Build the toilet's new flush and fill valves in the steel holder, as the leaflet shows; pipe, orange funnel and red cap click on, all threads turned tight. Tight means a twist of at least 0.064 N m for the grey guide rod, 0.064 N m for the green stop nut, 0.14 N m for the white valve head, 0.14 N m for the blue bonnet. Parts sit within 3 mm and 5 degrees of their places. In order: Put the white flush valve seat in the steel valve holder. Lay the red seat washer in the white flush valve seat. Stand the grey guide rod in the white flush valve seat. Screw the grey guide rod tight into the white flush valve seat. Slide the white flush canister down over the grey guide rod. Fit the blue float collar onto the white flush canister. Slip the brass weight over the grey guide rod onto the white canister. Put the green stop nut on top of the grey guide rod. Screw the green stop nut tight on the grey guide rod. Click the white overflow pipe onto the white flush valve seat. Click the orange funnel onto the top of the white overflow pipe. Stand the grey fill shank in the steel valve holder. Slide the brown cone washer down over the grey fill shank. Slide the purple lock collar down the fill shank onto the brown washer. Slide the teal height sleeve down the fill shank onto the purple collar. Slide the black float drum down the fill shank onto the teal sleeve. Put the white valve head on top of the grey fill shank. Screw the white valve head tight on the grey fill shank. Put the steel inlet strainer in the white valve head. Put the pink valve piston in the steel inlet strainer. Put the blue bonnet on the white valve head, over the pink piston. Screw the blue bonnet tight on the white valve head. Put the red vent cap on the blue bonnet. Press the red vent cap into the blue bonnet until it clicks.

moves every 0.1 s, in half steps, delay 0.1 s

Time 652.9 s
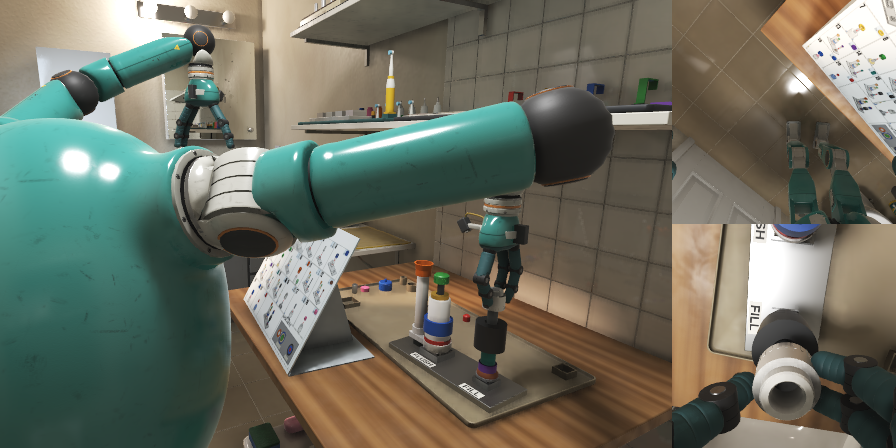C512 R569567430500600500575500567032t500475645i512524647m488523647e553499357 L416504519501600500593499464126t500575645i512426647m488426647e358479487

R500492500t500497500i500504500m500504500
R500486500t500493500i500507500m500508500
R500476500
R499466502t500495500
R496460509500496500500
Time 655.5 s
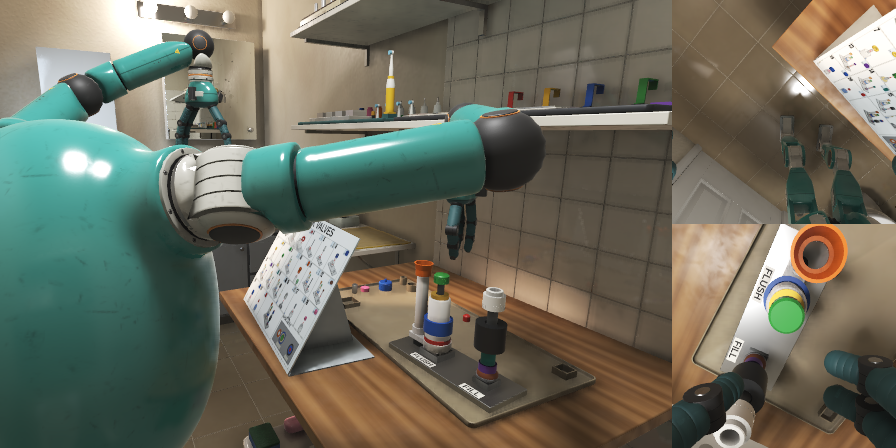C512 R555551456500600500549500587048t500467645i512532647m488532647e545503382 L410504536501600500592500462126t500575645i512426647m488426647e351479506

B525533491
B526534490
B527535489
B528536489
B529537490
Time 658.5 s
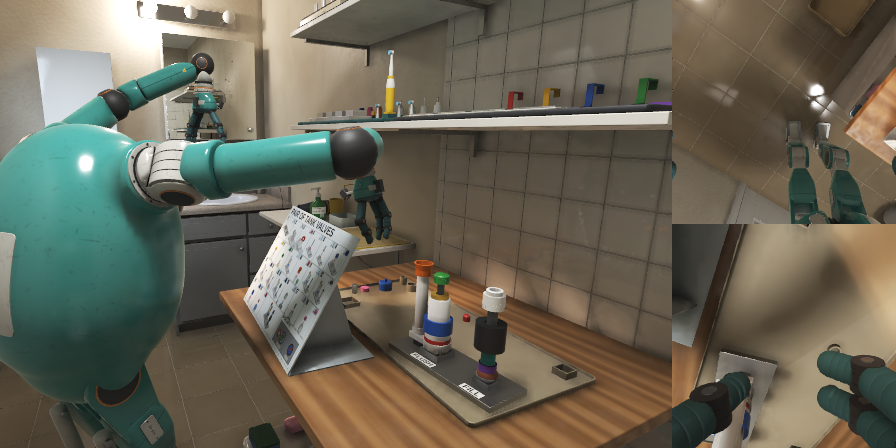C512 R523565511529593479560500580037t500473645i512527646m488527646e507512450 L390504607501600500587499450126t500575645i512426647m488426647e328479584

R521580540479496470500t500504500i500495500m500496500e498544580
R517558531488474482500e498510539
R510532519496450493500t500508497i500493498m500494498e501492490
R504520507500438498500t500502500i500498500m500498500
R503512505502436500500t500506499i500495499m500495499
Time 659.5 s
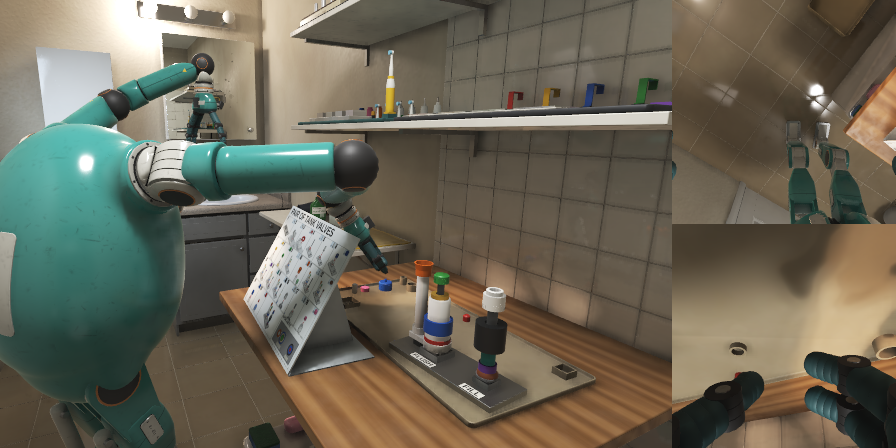C512 R528584521553583516471500596025t500478646i512521647m488520646e506511441 L390504607501600500587499450126t500575645i512426647m488426647e328479584

R506542543494466517500
R496550563488482530500
R485550577482494539500
R467542580478500544500
R454532575478502546500
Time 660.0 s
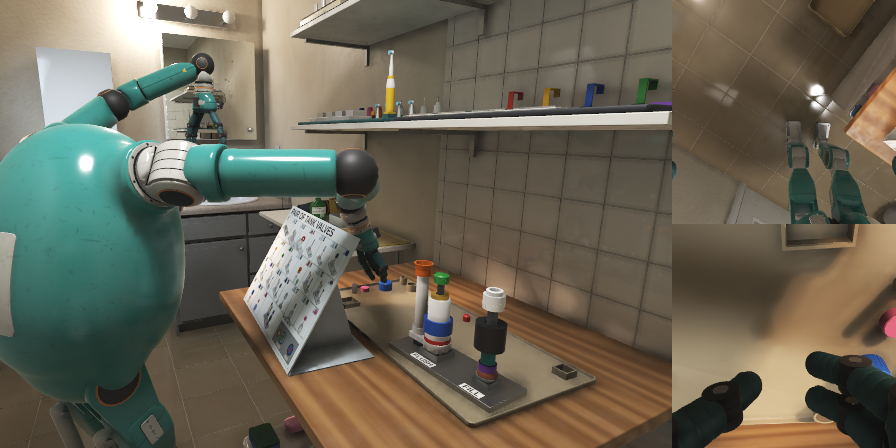C512 R524597538524596511456500590026t500478646i512521647m488520646e507520459 L391504607501600500587499450126t500575645i512426647m488426647e328479584

R449522563481500541500
R452514550485500533500
R471506526491500518500
R490502508
hold
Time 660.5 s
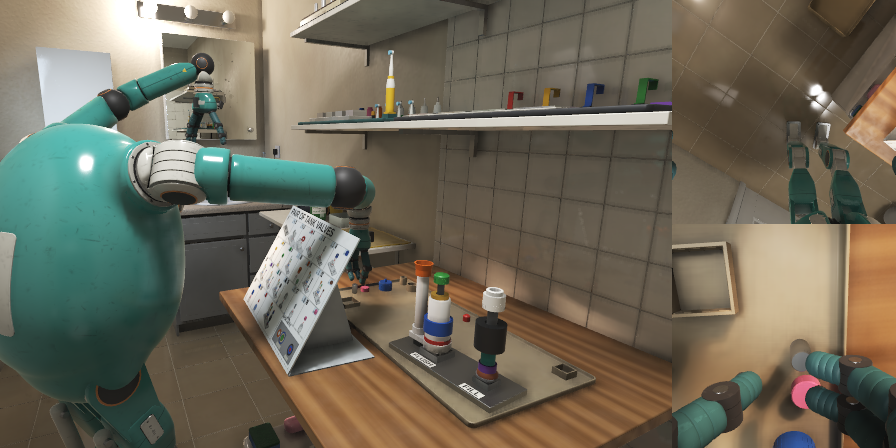C512 R514600549500600500456500590026t500478646i512521647m488520646e503526476 L390504607501600500587499450126t500575645i512426647m488426647e328479584

hold
hold
R502500500
R497504503
R492512508
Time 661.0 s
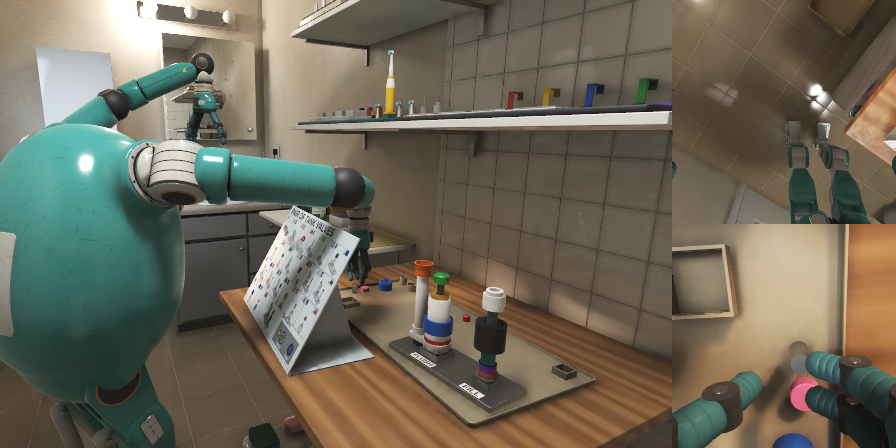C512 R514600549500600500456500590026t500478646i512521647m488520646e503527476 L390504607501600500587499450126t500575645i512426647m488426647e328479584

R490522508
R492528506
R497522503
hold
R500502500
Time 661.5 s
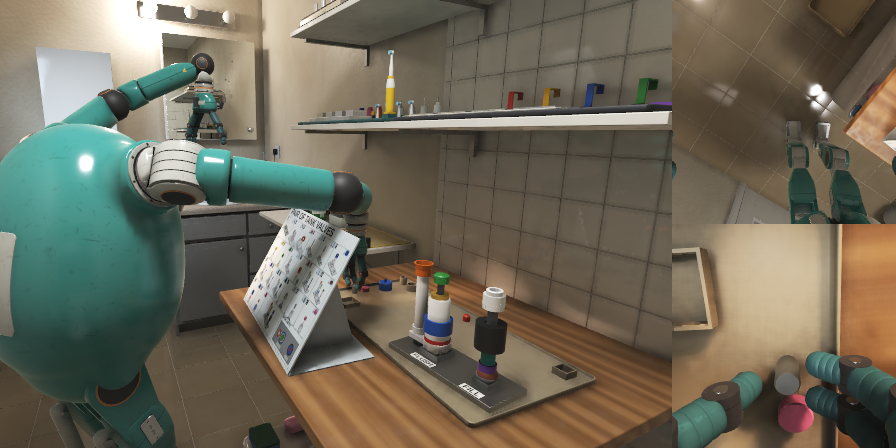C512 R512606551500600500456500590026t500478646i512521647m488520646e502530478 L390504607501600500587499450126t500575645i512426647m488426647e328479584

hold
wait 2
Rt500504500i500496500m500496500
Rt500505500i500495500
Rt500505500i500495500m500495500
Rt500505500i500495500m500495500
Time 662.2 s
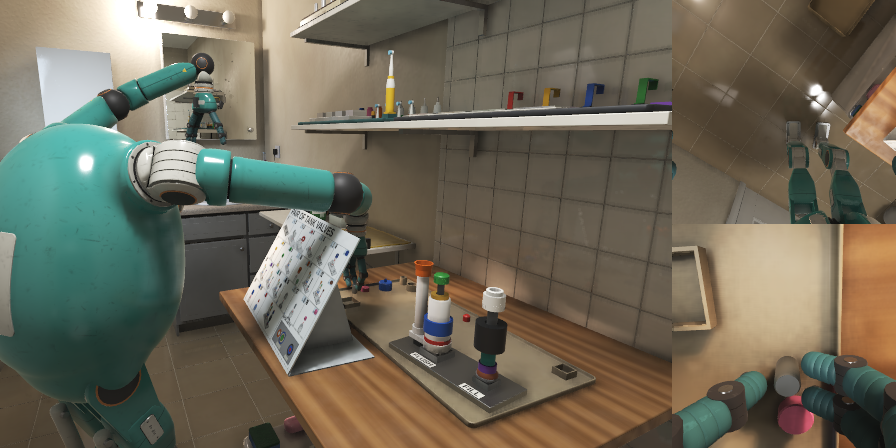C512 R512606551500600500456500590017t500482645i512517647m488517646e502530478 L390504607501600500587499450126t500575645i512426647m488426647e328479584

Rt500505500i500495500m500495500
Rt500505500i500495500m500495500
Rt500505500i500495500m500495500
Rt500501500i500498500m500495500
Rt500502499i500498499m500499499
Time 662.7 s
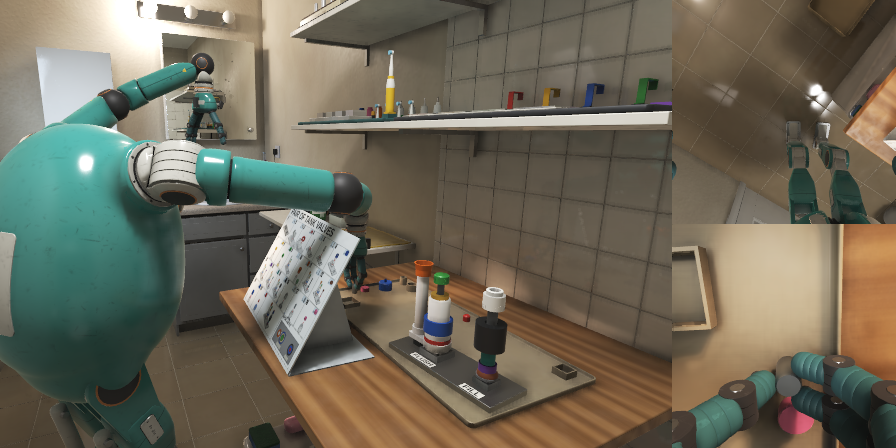C512 R512606551500600500456500590008t500487646i512512647m488511647e502530478 L390504607501600500587499450126t500575645i512426647m488426647e328479584

Rt500506497i500496498m500497498
Rt500508497i500495498m500497498
R500496500t500507497
R500490498i500495498m500496498
R505474487
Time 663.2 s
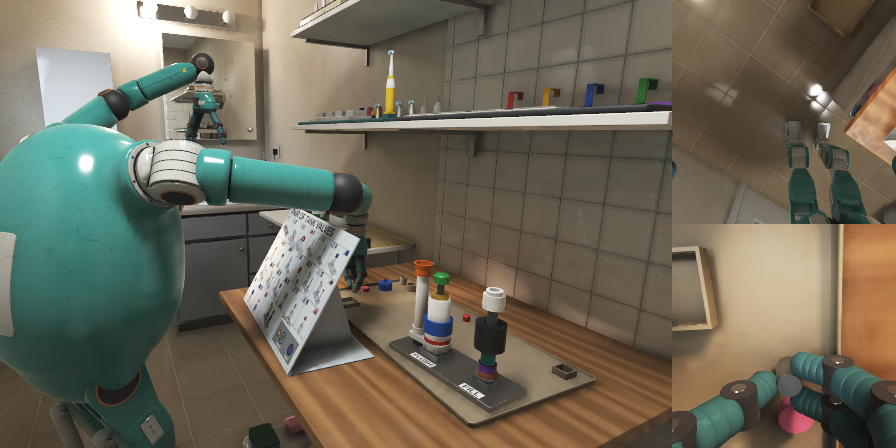C512 R512605550500600500456500590006t500488645i512512647m488511646e502529478 L390504607501600500587499450126t500575645i512426647m488426647e328479584

R511460472
R518450455500502500500
R521444441500504502500
R526440432500504502500
R529436427500506500500
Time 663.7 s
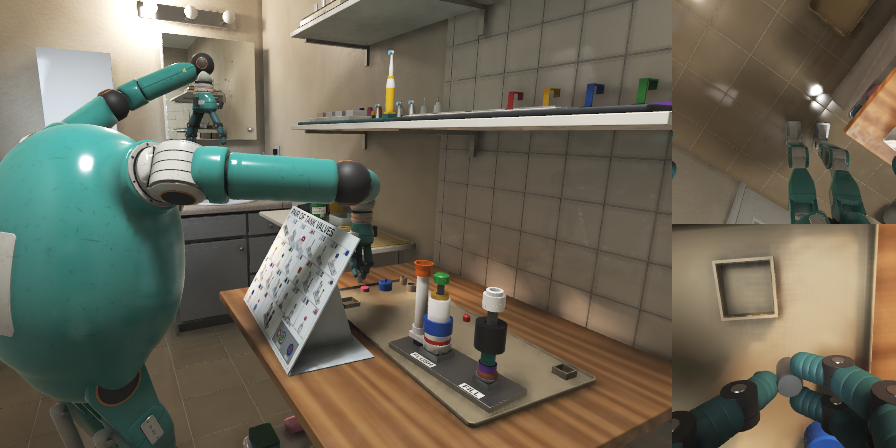C512 R518589535500600500458500591006t500488645i512512647m488511646e506520464 L390504607501600500587499450126t500575645i512426647m488426647e328479584

R530436423500508500500e506448427
R530436423500508500500
R530438423498510501500
R532442422498510501500
R535444420500510500500
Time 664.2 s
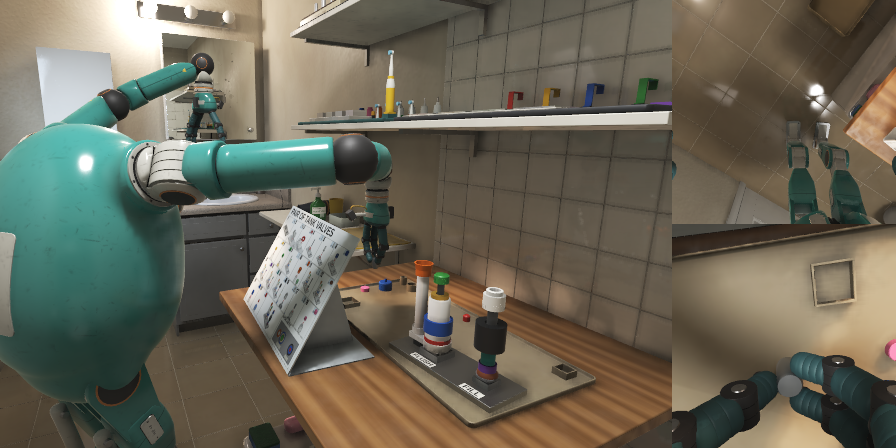C512 R527572514500600500466500594006t500488645i512512647m488511646e506508444 L390504607501600500587499450126t500575645i512426647m488426647e328479584

R533446418500512500500
R533446418500514500500
R536450416500514502500
R536454416498514501500
R538456415498514500500
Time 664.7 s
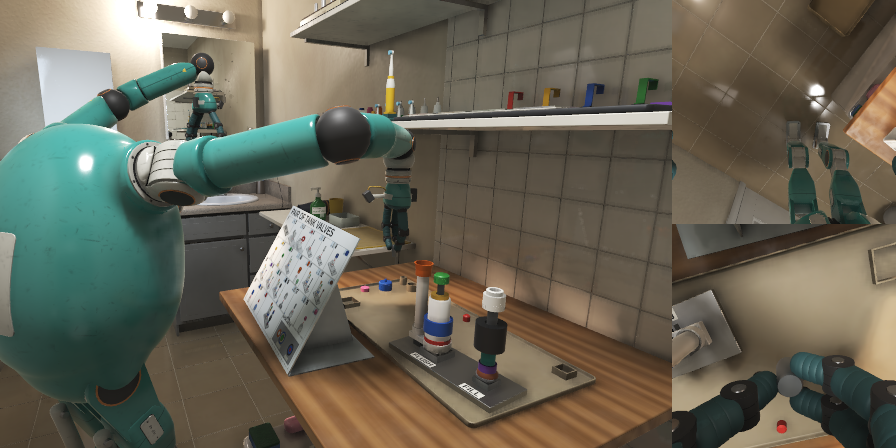C512 R536560493500600500478500597006t500488645i512512647m488511646e500497427 L390504607501600500587499450126t500575645i512426647m488426647e328479584

R539460413500516500500
R539464411500516500500
R540470409498516500500
R540474409498516500500
R542480410500516500500
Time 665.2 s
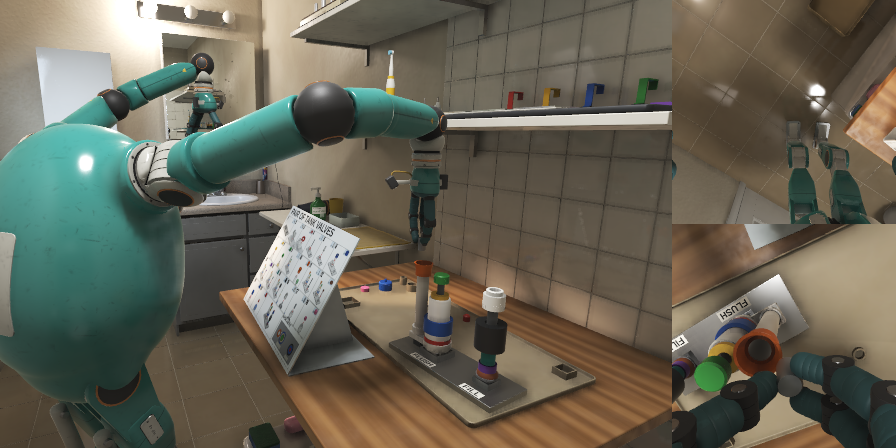C512 R548550468500600500493500600006t500488645i512512647m488511646e493490416 L390504607501600500587499450126t500575645i512426647m488426647e328479584

R544488408500516500500i500494498m500497500
R544496408500514500500
R544502408498514500500
R544510408498510500500
R544518410500506500500
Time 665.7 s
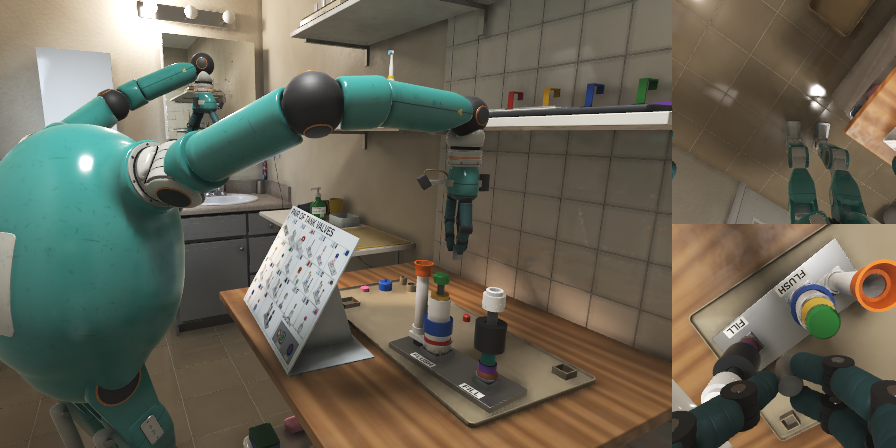C512 R560550443500600500506500600006t500489645i512512647m488511647e491488413 L390504607501600500587499450126t500575645i512426647m488426647e328479584

R537524421500504500500
R530524438
R518514463m500496498
hold
R500500500
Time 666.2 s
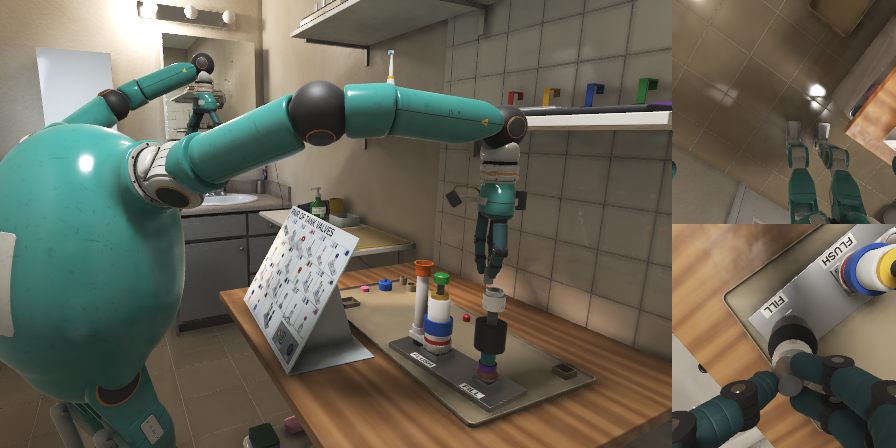C512 R567554429500600500507500600006t500488645i512512647m488511646e493491415 L390504607501600500587499450126t500575645i512426647m488426647e328479584

hold
R502502500
R510506502506500501500
R518508503512500501500
R516514502512500501500
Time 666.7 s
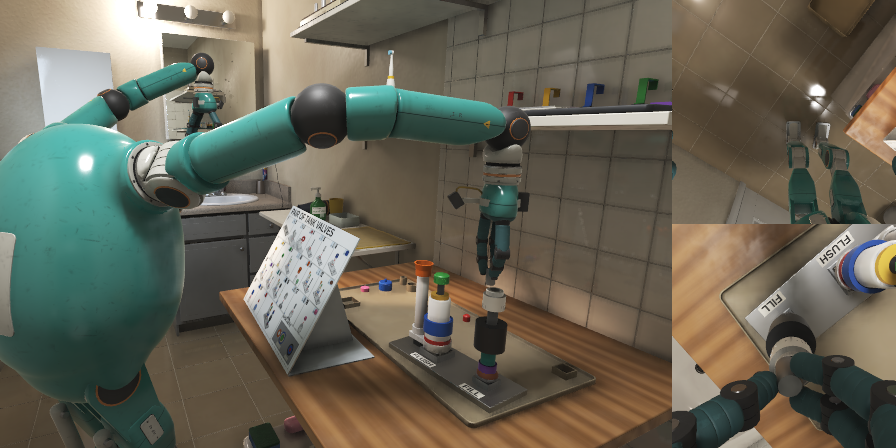C512 R569556429499600506508494600006t500488645i512512647m488511646e495493416 L390504607501600500587499450126t500575645i512426647m488426647e328479584

R510518501
R504518501502500500500
R500516500502500500500
R498514500
R500510500
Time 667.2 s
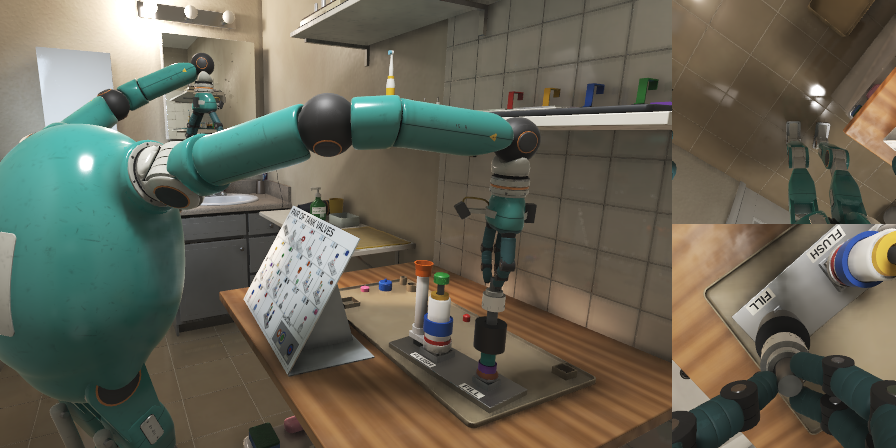C512 R570560430499600508508492599006t500488645i512512647m488511646e496495418 L390504607501600500587499450126t500575645i512426647m488426647e328479584

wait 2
R500500500
hold
Rt500504499i500495498m500497499
Rt500501500i500498500m500499500
R500498500t500499500i500501500m500501500
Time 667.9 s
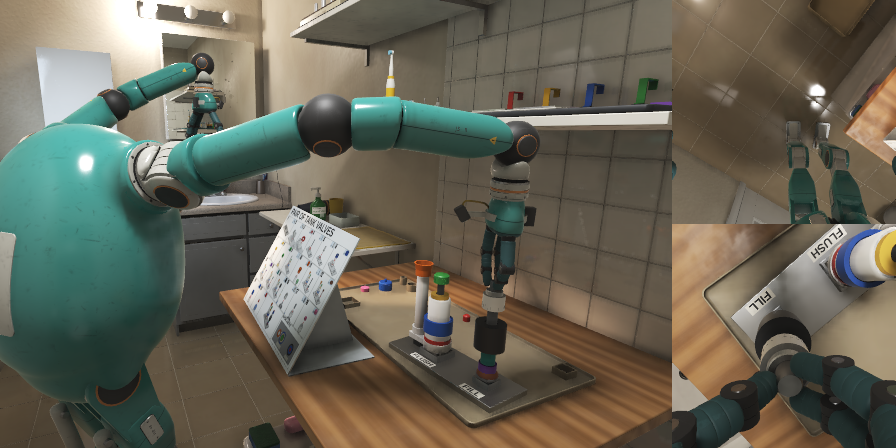C512 R570560430499600508508492599007t500488646i512512647m488511646e496495418 L390504607501600500587499450126t500575645i512426647m488426647e328479584

R500496500t500498500i500502500m500502500
R500496500t500497500i500504500m500504500
R500492500t500496500i500505500m500505500
R498488501t500489500i500512500m500512500
R486480513499500496500t500489500m500512500
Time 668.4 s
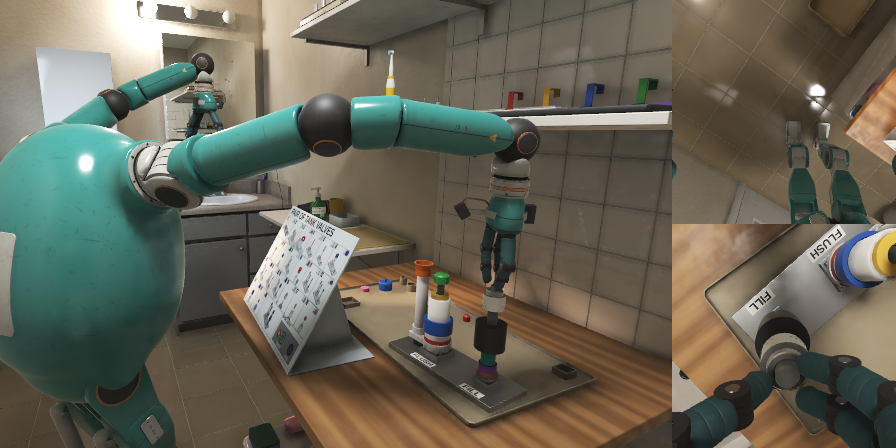C512 R570559430499600508508492599019t500482646i512518647m488517647e496495418 L390504607501600500587499450126t500575645i512426647m488426647e328479584

R472472528500500492500t500491500m500509500
R457466540499500487500e452454453
R447466553498500485500
R440468565499500481500
R438470573499498479500
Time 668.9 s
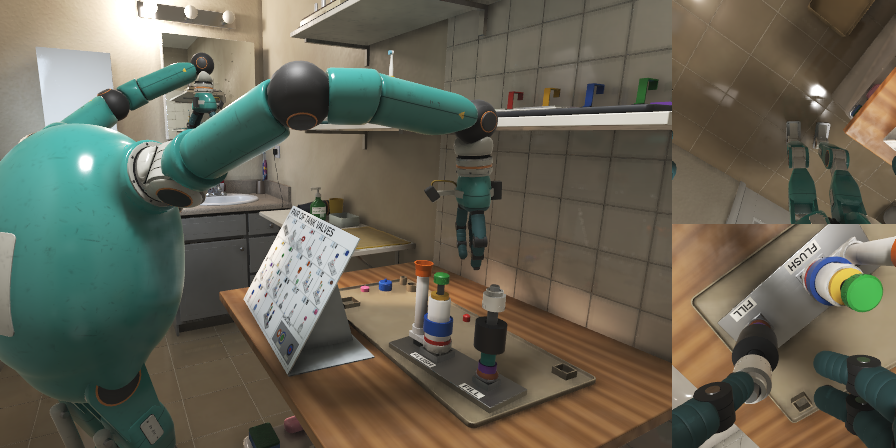C512 R556549444514599506507493600036t500473646i512526647m488526647e483483406 L390504607501600500587499450126t500575645i512426647m488426647e328479584

R438476579501484482500
R442486580500468484500
R455494571500450485500
R464500561501438488500
R472504555502432490500
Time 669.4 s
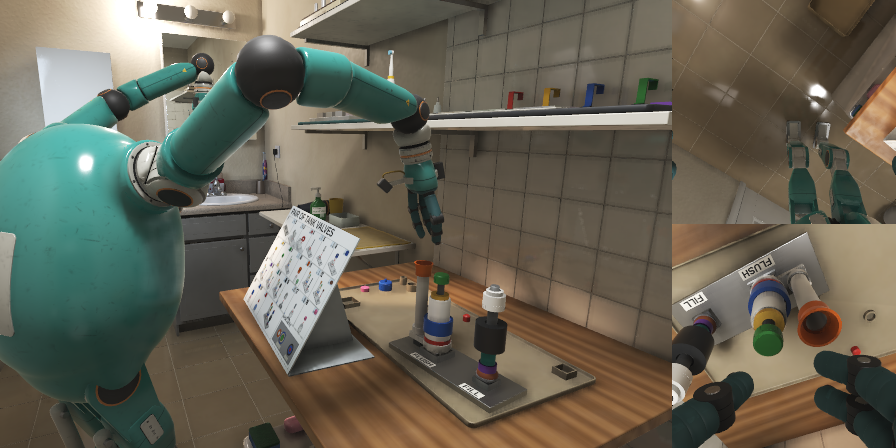C512 R543546463525596516465494593036t500473646i512526647m488526647e476479402 L390504607501600500587499450126t500575645i512426647m488426647e328479584

R477508550502430492500
R480512546501432494500
R484514546501432496500
R486516546502430499500
R487516544502430499500
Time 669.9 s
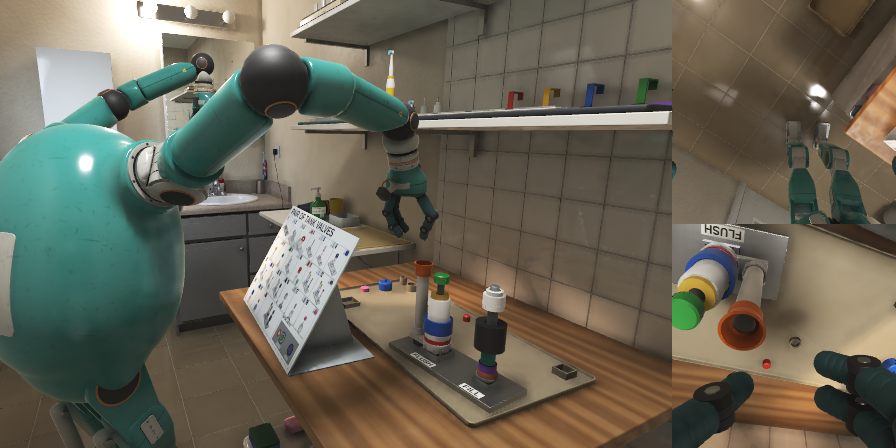C512 R538549477514594531415496552036t500473646i512526647m488526647e480483402 L390504607501600500587499450126t500575645i512426647m488426647e328479584

R489518545501432496500
R488520546501430496500
R490524547500430498500
R491526549500430500500
R492528554499432498500
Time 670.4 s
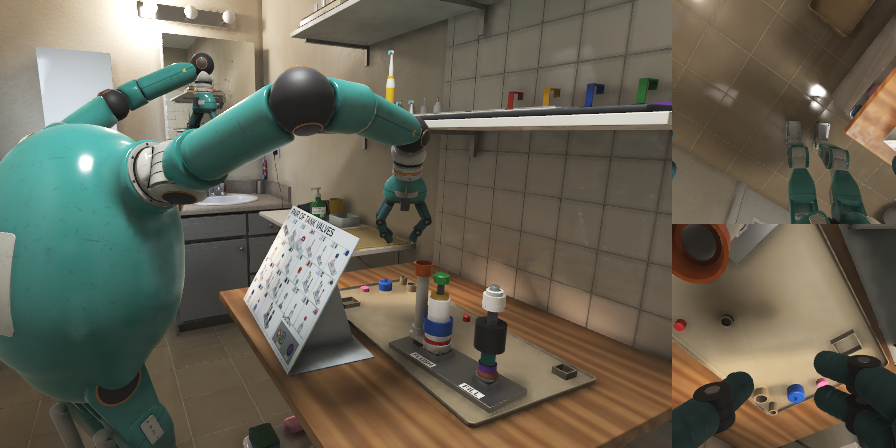C512 R535555489496594535400498495036t500473646i512526647m488526647e490489411 L390504607501600500587499450126t500575645i512426647m488426647e328479584

R491534558499432498500
R491540566497430497500
R489546574495434495500
R489552582493452494500
R489558584492470492500
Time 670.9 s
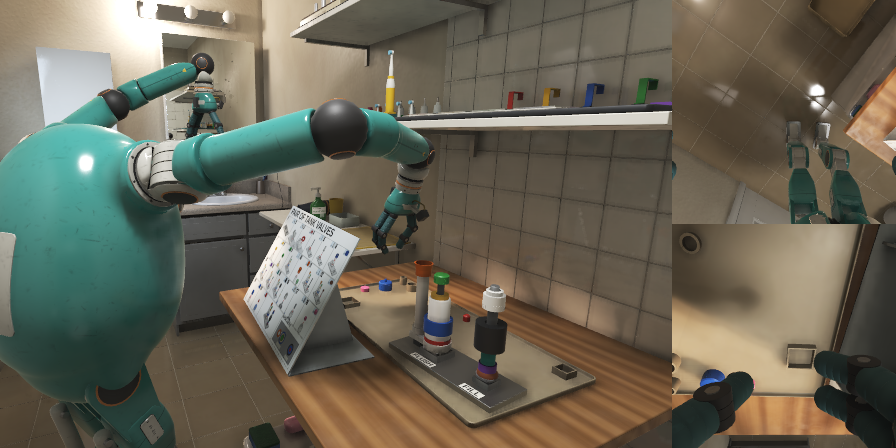C512 R532566508481595524420499440036t500473646i512526647m488526647e502499431 L390504607501600500587499450126t500575645i512426647m488426647e328479584

R489560584490486491500e524534583
R486560585490496491500e517530585
R486560585490500489500e513532586
R489560584488502489500e506534590
R487562583488502489500
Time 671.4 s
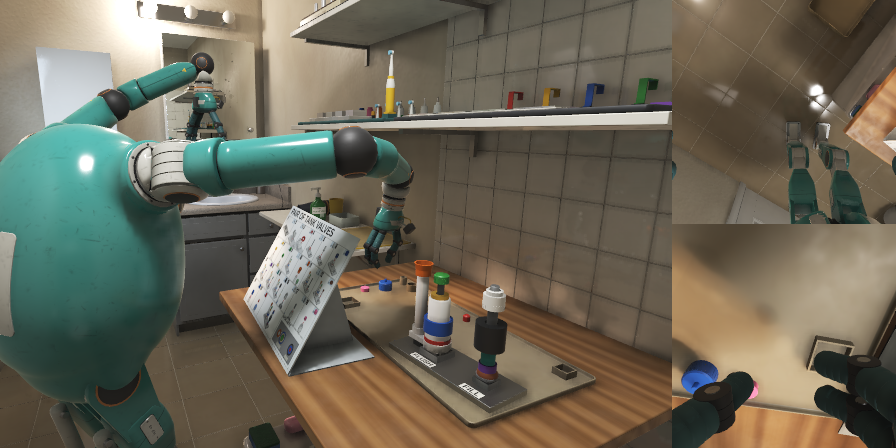C512 R528585533489599511424499435036t500473646i512526647m488526647e507509455 L390504607501600500587499450126t500575645i512426647m488426647e328479584

R487558583489500487500
R485562581488500489500
R485562583488500489500
R485554575490500489500
R486544562492500492500
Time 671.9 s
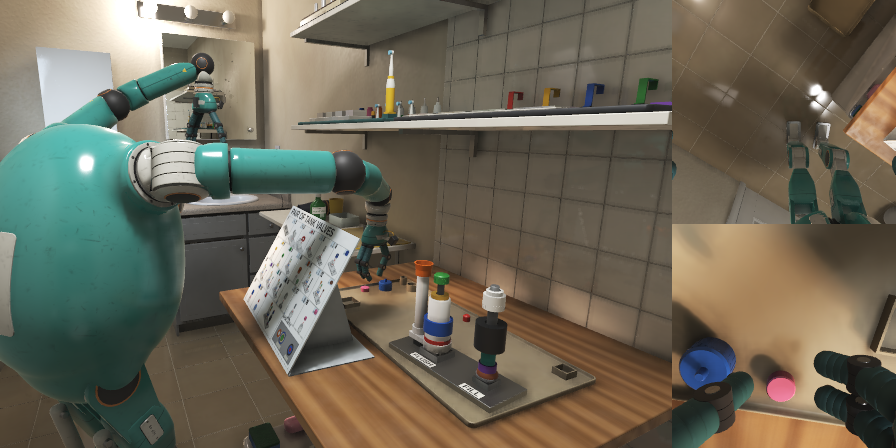C512 R524600553498600502424499435036t500473646i512526647m488526647e501521483 L390504607501600500587499450126t500575645i512426647m488426647e328479584

R493526533
R498510510
R502500499500500498500
hold
R498500500
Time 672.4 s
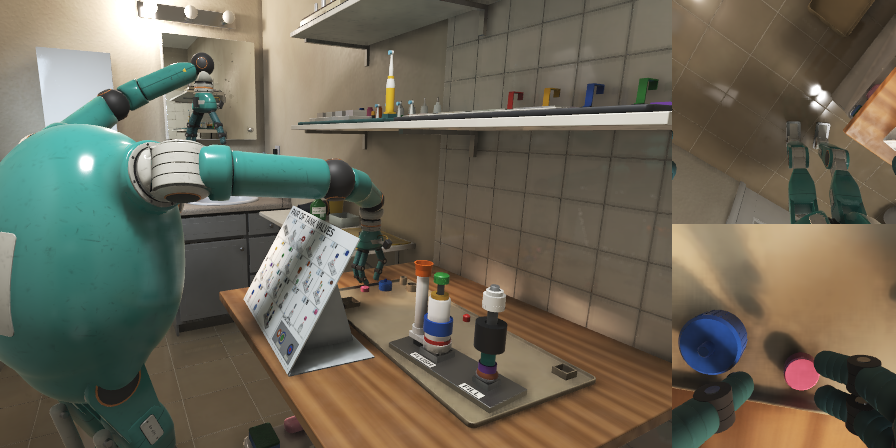C512 R523603557500600500424500435036t500473646i512526647m488526647e498524490 L390504607501600500587499450126t500575645i512426647m488426647e328479584

R494506500
R490512499
R488520497
R488524497
R492524500
